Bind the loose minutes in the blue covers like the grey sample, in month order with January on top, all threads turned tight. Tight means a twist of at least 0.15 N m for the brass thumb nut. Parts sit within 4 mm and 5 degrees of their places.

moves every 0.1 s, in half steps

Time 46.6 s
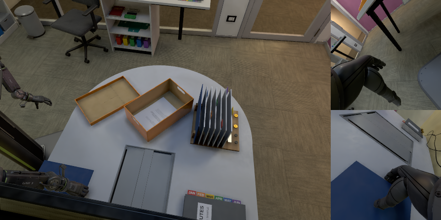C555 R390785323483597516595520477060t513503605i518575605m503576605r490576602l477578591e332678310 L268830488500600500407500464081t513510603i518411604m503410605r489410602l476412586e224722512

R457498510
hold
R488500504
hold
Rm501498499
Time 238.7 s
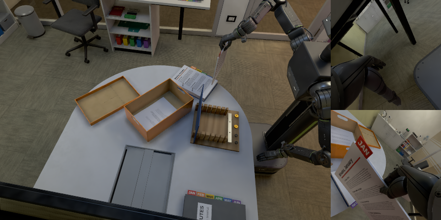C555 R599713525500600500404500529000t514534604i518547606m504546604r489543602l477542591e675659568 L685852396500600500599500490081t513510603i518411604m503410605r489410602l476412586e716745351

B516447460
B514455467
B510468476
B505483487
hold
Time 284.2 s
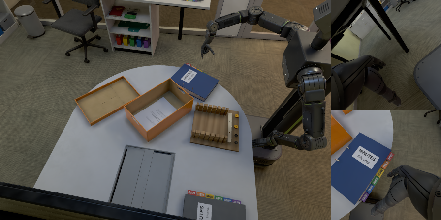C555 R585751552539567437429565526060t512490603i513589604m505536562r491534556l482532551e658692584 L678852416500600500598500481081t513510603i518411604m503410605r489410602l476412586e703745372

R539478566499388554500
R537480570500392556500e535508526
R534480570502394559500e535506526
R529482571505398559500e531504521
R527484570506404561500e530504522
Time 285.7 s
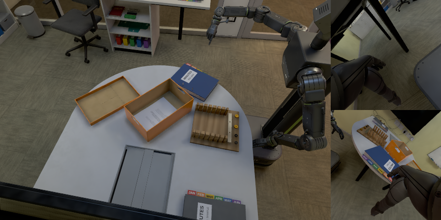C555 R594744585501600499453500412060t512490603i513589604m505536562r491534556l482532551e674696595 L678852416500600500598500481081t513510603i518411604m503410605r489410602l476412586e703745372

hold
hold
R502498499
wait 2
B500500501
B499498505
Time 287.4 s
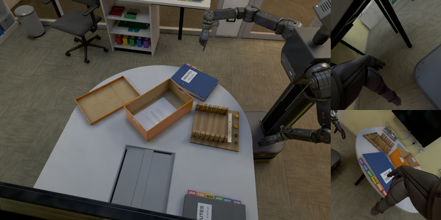C555 R577744567500600500477500403060t512490603i513589604m505536562r491534556l482532551e653695595 L699852422500600500600500505081t513510603i518411604m503410605r489410602l476412586e733745385

B491472566
B491471570
B490469574
B490468577
B489467580
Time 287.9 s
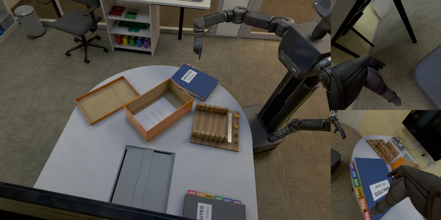C555 R564744543501600500503500400060t512490603i513589604m505536562r491534556l482532551e630695589 L719852434500600500595500530081t513510603i518411604m503410605r489410602l476412586e761745407

B490466583
B489465586
B489464587
B489463588
B489463589
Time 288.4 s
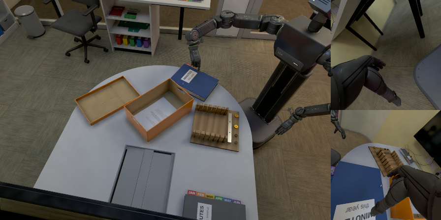C555 R557744511501600500533500406060t512490603i513589604m505536562r491534556l482532551e606695575 L738852454500600500582500557081t513510603i518411604m503410605r489410602l476412586e786745441

B489463590
B489463590
B489463589
B488463589
B488464587
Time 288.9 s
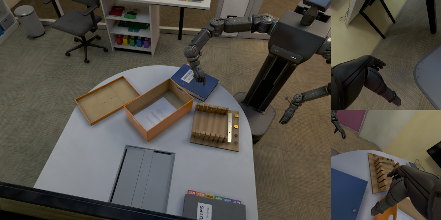C555 R561744476500600500562500421060t512490603i513589604m505536562r491534556l482532551e587695552 L750852480500600500559500581081t513510603i518411604m503410605r489410602l476412586e800745484

B489464586
B490465583
B490466581
B490468578
B490469575
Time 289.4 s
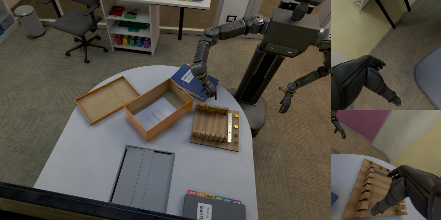C555 R574744447500600500582500443060t512490603i513589604m505536562r491534556l482532551e576695528 L753852507500600500533500594081t513510603i518411604m503410605r489410602l476412586e800745525

B490471571
B491473567
B492474563
B492476558
B493478553
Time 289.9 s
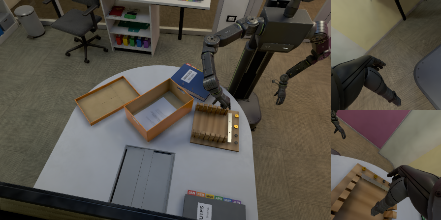C555 R590744428500600501593500464060t512490603i513589604m505536562r491534556l482532551e573695506 L750852528500600500509500600081t513510603i518411604m503410605r489410602l476412586e792745557

B493481547
B494483542
B494485537
B496487531
B496490525
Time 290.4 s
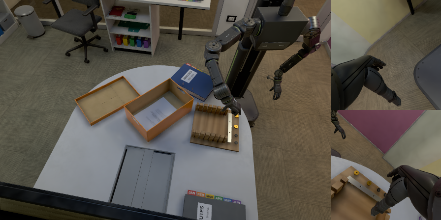C555 R602744418500600501598500478060t512490603i513589604m505536562r491534556l482532551e574695493 L746852541500600500495500600081t513510603i518411604m503410605r489410602l476412586e783745575

B497493518
B498495512
B499497506
hold
hold
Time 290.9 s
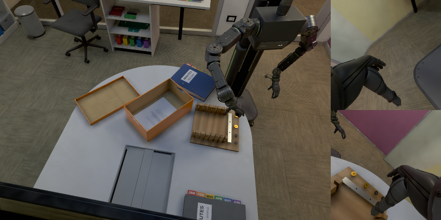C555 R605744415500600501598500482060t512490603i513589604m505536562r491534556l482532551e574695490 L744852544500600500491500600081t513510603i518411604m503410605r489410602l476412586e780745580

hold
R505518504t500508501i499497501
R508542504t500514501i499491501
R512574506500502500500t500515501i500489501
R514596505t500512500i500489500
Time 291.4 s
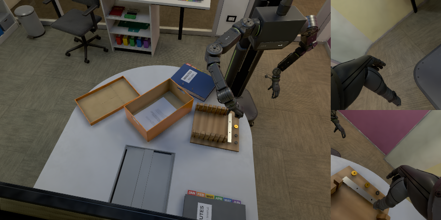C555 R606749416500600501598500482043t513502605i512580605m505536562r491534556l482532551e575697490 L744852544500600500491500600081t513510603i518411604m503410605r489410602l476412586e780745580

R515608506498504501500t500513500i500488500
R516608508t500508500i500487500
R515592506t500506500i500488500
R512572506i500495500e514526495
R508544504i500497500
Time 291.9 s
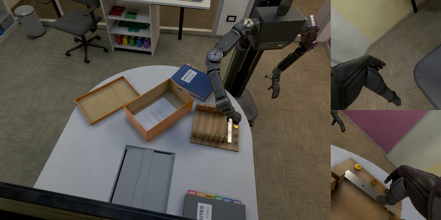C555 R609768417500600500598500480022t512514605i512563605m505536562r491534556l482532551e577706489 L744852544500600500491500600081t513510603i518411604m503410605r489410602l476412586e780745580

Rt500499500i500499500
Rt501505499i501492499r500500499l500501499
Rt500502500i500499500r501500500
Rt500506499i500495499r500500499
Rt500499500i500503500r500500501
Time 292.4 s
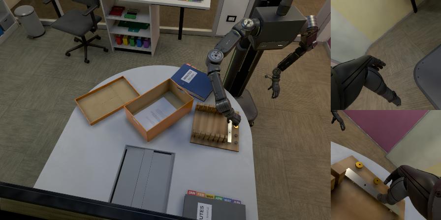C555 R610771417500600500598500480016t513519604i513558605m505536562r492534555l482533550e578706488 L744852544500600500491500600081t513510603i518411604m503410605r489410602l476412586e780745580

Rt500499500
Ri500503501
hold
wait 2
R500524503499500496500
R498550501498500491500
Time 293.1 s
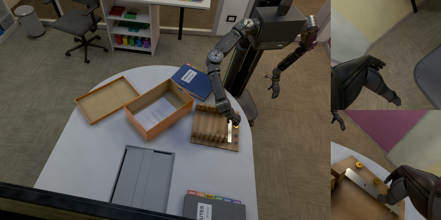C555 R610772417500600500598500480019t513517604i513562606m505536562r492534556l482533550e578706488 L744852544500600500491500600081t513510603i518411604m503410605r489410602l476412586e780745580

R498568501498500491500
R498566501
R500546503
R501526504499500498500
R500508503
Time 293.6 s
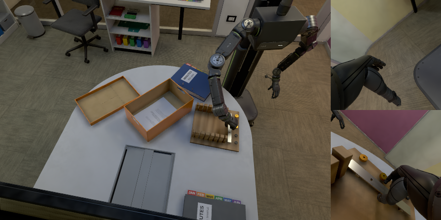C555 R609783417504600499598496480019t513517604i513562606m505536562r492534556l482533550e582713487 L744852544500600500491500600081t513510603i518411604m503410605r489410602l476412586e780745580

hold
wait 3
R501498502
R503498500
hold
hold
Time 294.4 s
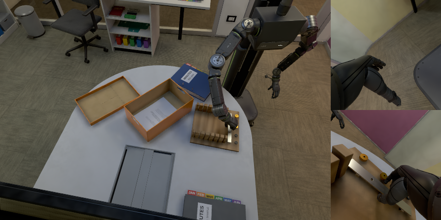C555 R610783417505600499598495480019t513517604i513562606m505536562r492534556l482533550e582713487 L744852544500600500491500600081t513510603i518411604m503410605r489410602l476412586e780745580

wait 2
Rt500505501i500494500
R500498503
Rt500505500i500494500
Rt500506500i500494500
Rt500506500i500494500
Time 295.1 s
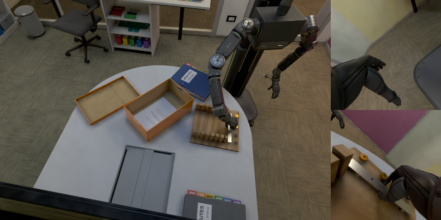C555 R609783417505600499598495480011t513522605i513555606m505536562r492534556l482533550e582713487 L744852544500600500491500600081t513510603i518411604m503410605r489410602l476412586e780745580

Rt500501499i500497499
Rt501505498i501493498m500500499r500500499
Rt501510497i502489496m500500497r500500497l501500498
R500494500t501511497
R501472502t501511497m500500497r500500497
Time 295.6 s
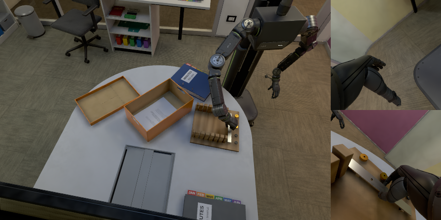C555 R609783417505600499598495480009t513523605i513553605m505536560r492534554l482533548e582713487 L744852544500600500491500600081t513510603i518411604m503410605r489410602l476412586e780745580

R501444502m500500497l500500498
R501412502r500500498
R503396500500502500500e467446513
R517404492501514504500i501490497m500500497r500500498l500500498
R532424486502528506500
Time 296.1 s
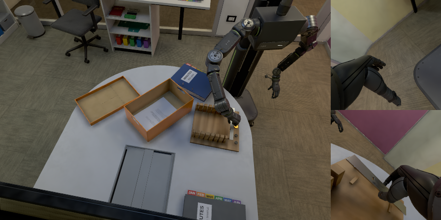C555 R610769416504600499598496479009t513523604i513553605m506536556r492533551l482533546e577706489 L744852544500600500491500600081t513510603i518411604m503410605r489410602l476412586e780745580

R539448485503542508500r500500498l500501498
R537462492502548506500m500501498r500501498
R526472505501550504500
R515476519498552501500
R498482534499552498500r500501499l500501499
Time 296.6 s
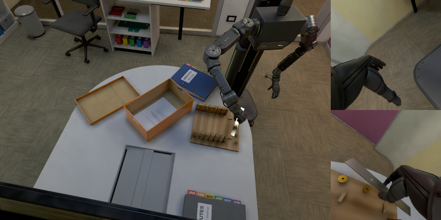C555 R616761415499600500587501451009t513523604i513553605m506537553r492534548l482534544e572700493 L744852544500600500491500600081t513510603i518411604m503410605r489410602l476412586e780745580

R487484548499552498500
R476488561500552497500
R467490571500552497500
R455492583500552497500r499501499
R448494590499552498500
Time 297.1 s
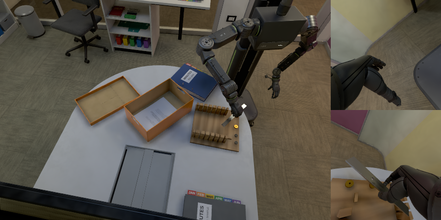C555 R611759426500600500565500424009t513523604i513553605m506537553r492535547l482535543e562696506 L744852544500600500491500600081t513510603i518411604m503410605r489410602l476412586e780745580

R440496599500552500500
R434498604500552500500
R428500609502552499500
R422502611502552499500
R417504615502552499500
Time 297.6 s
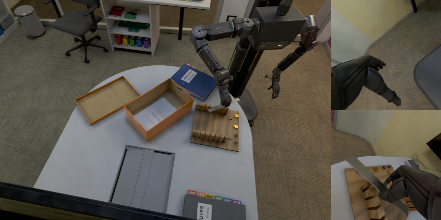C555 R597759446500600499535499406009t513523604i513553605m506537553r491536547l482535543e554691529 L744852544500600500491500600081t513510603i518411604m503410605r489410602l476412586e780745580

R414504617500552500500e490472631
R411508617500552500500e500476634
R410508615500552500500e510482631
R411512614502552499500
R410514612502552499500
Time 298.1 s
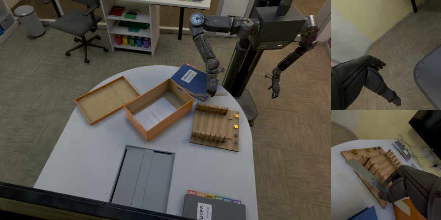C555 R580761468500600499500499400009t513523604i513553605m506537553r491536547l482535543e554686554 L744852544500600500491500600081t513510603i518411604m503410605r489410602l476412586e780745580

R411514607503552500500
R410516602501552502500
R412516598501550502500e538502595
R415518593500550500500
R419520585500550500500
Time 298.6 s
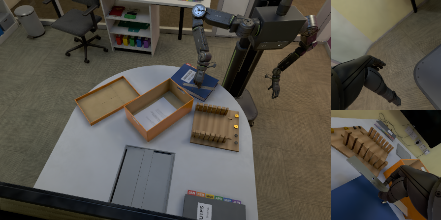C555 R562764487500600499466499406009t513523604i513553605m506537553r491536547l482535543e560685575 L744852544500600500491500600081t513510603i518411604m503410605r489410602l476412586e780745580

R425520576502550499500
R435518560503542500500
R451514545501534502500
R469508529501522502500
hold
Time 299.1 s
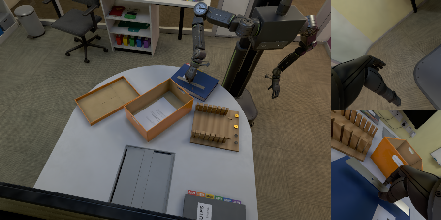C555 R550768499500600500443500418009t513523604i513553605m506537553r491536547l482535543e565687584 L744852544500600500491500600081t513510603i518411604m503410605r489410602l476412586e780745580

hold
hold
hold
hold
hold
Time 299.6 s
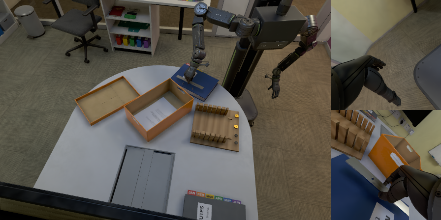C555 R549768500500600500441500419009t513523604i513553605m506537553r491536547l482535543e566687584 L744852544500600500491500600081t513510603i518411604m503410605r489410602l476412586e780745580

R503498498t500510497
R502500496
hold
hold
R502498499
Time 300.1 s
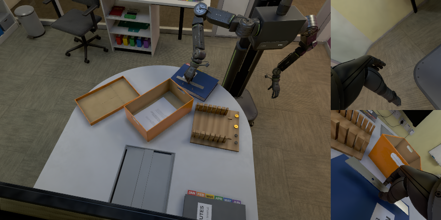C555 R549768499500600500441500419009t512523604i513553605m506537553r491536547l482535543e565688584 L744852544500600500491500600081t513510603i518411604m503410605r489410602l476412586e780745580

hold
hold
R499494498504498505500
R496492495506498508500
R495500494507496509500
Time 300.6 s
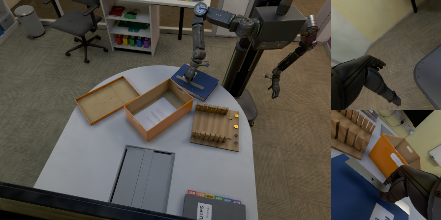C555 R549768499498600501441500419009t512523604i513553605m506537553r491536547l482535543e565687583 L744852544500600500491500600081t513510603i518411604m503410605r489410602l476412586e780745580

R495508494506498508500
R496512495505498506500
hold
hold
hold
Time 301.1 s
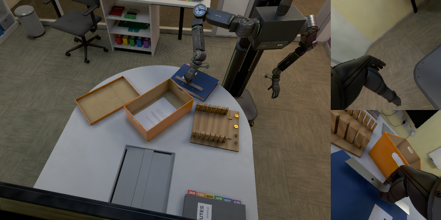C555 R548769499494600504442500418009t512523604i513553605m506537553r491536547l482535543e564688581 L744852544500600500491500600081t513510603i518411604m503410605r489410602l476412586e780745580

hold
hold
R503502500499502498500
R503506500
R503508500498504497500
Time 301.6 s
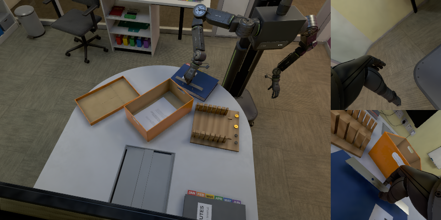C555 R548770499495600504442500419009t512523604i513553605m506537553r491536547l482535543e564688581 L744852544500600500491500600081t513510603i518411604m503410605r489410602l476412586e780745580

R501510502
R500512500
R500514500
R502514499
R502514499
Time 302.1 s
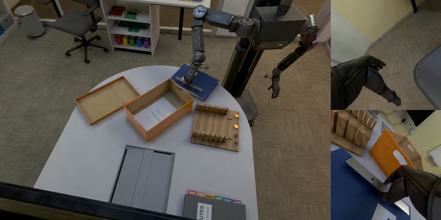C555 R548773499496600503441500419009t512523604i513553605m506537553r491536547l482535543e564690581 L744852544500600500491500600081t513510603i518411604m503410605r489410602l476412586e780745580

R503514500
R502512499
R502514499
R502514499
hold
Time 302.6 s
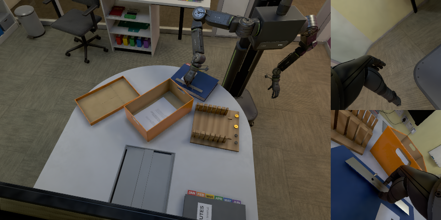C555 R548776499496600503441500419009t512523604i513553605m506537553r491536547l482535543e563692580 L744852544500600500491500600081t513510603i518411604m503410605r489410602l476412586e780745580

hold
hold
hold
R502478499
R502460499
R500454497497500502500
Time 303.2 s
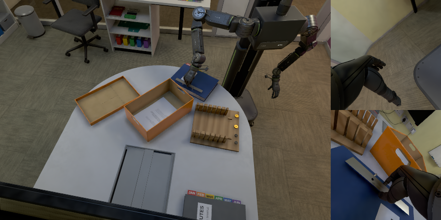C555 R548774499496600503441500419009t512523604i513553605m506537553r491536547l482535543e563691581 L744852544500600500491500600081t513510603i518411604m503410605r489410602l476412586e780745580

R499462496492500506500
R497478492489500509500
R494488492486500511500
R495496491487498513500
R495500491489498511500
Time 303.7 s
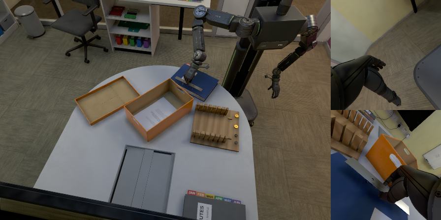C555 R547770497491600497441492420009t512523604i513553605m506537553r491536547l482535543e566692584 L744852544500600500491500600081t513510603i518411604m503410605r489410602l476412586e780745580

R498500494491498507500
R499500496
hold
hold
hold
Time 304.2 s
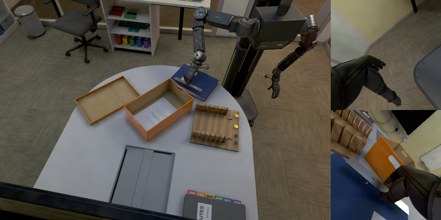C555 R547770496488599492442487419009t512523604i513553605m506537553r491536547l482535543e567695585 L744852544500600500491500600081t513510603i518411604m503410605r489410602l476412586e780745580

hold
R502498499503500500500
hold
R502500499504502499500
R500500497505502496500
hold
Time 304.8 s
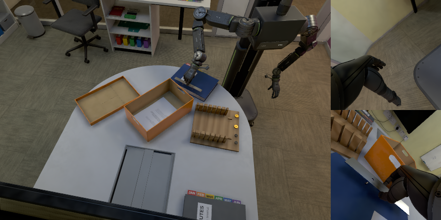C555 R546770496489599495442489420009t512523604i513553605m506537553r491536547l482535543e566694584 L744852544500600500491500600081t513510603i518411604m503410605r489410602l476412586e780745580

R500500497505500496500
hold
R499502498506500498500t502511498
hold
R500502497506500498500
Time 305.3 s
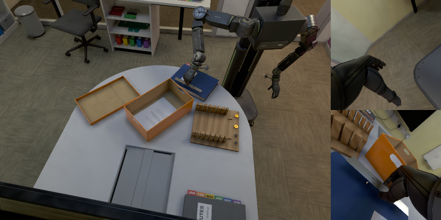C555 R546771496490600498441492419009t513523605i513553605m506537553r491536547l482535543e564693582 L744852544500600500491500600081t513510603i518411604m503410605r489410602l476412586e780745580

hold
R502500499505500496500
R502500499505500496500
R500500500505500496500
R500502497
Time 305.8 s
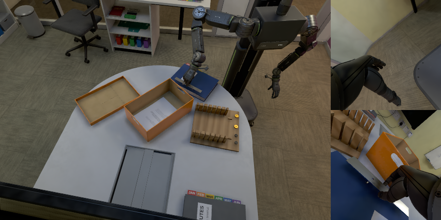C555 R546771496493600501441496419009t513523605i513553605m506537553r491536547l482535543e563691580 L744852544500600500491500600081t513510603i518411604m503410605r489410602l476412586e780745580

R499504498504500499500
R500508497e497508492
R500510500
R503512500
R503514500
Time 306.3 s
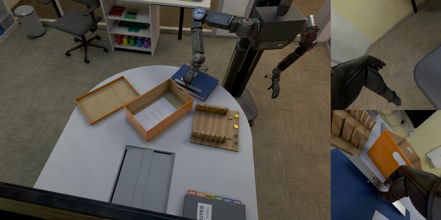C555 R546773496493600502441498419009t513523605i513553605m506537553r491536547l482535543e563692579 L744852544500600500491500600081t513510603i518411604m503410605r489410602l476412586e780745580

R502514499t500510497
R502514499
R502514499
R502512499
R500510500
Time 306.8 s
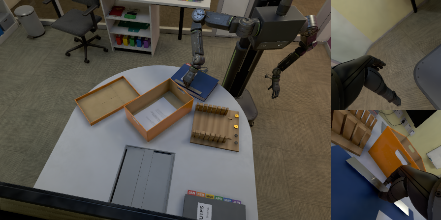C555 R546776496493600502441498419009t513523604i513553605m506537553r491536547l482535543e562694578 L744852544500600500491500600081t513510603i518411604m503410605r489410602l476412586e780745580

R500504500
R502498499
R502498499
hold
hold
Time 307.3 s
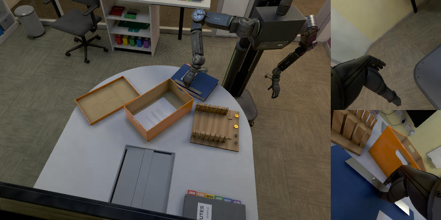C555 R546776496493600502441498419009t512523604i513553605m506537553r491536547l482535543e562694578 L744852544500600500491500600081t513510603i518411604m503410605r489410602l476412586e780745580

hold
hold
hold
Rt500505499i501495499
Rt500499500i500501500
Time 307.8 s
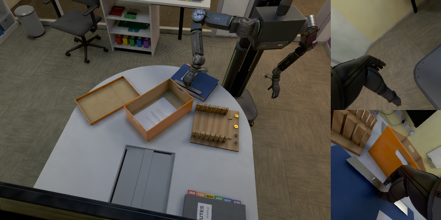C555 R546776496493600502441498419010t512523604i513554605m506537553r491536547l482535543e562694578 L744852544500600500491500600081t513510603i518411604m503410605r489410602l476412586e780745580

hold
Rt500498500i500501500
Rt500498500i500502500
Rt500497500i500503500
Ri500504500m500500501r500500501l500500501
Rm500499505r500500503l500498502
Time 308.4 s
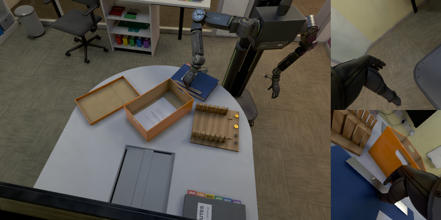C555 R546776496493600502441498419016t512519604i513558606m506537553r491536547l482535543e562694578 L744852544500600500491500600081t513510603i518411604m503410605r489410602l476412586e780745580

Rm500500505r500499503l501497503
Rm500500505r500498505l500499503
R502484499499500498500m500500505r500499503l500500503
R505460496499498498500m500499503r500501503
R520444480498492494500m500500502r500500502
